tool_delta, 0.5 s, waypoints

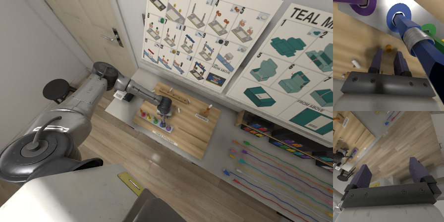R 348 217 -143, 0 100 0, 50 0 -87, 94. L -11 756 264, 0 100 0, -97 0 24, 32. Base. Head 37 69. Camera 813, 0 93 36, 100 0 0

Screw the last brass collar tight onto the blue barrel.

R500500499500500499500 L499500522 B500500500
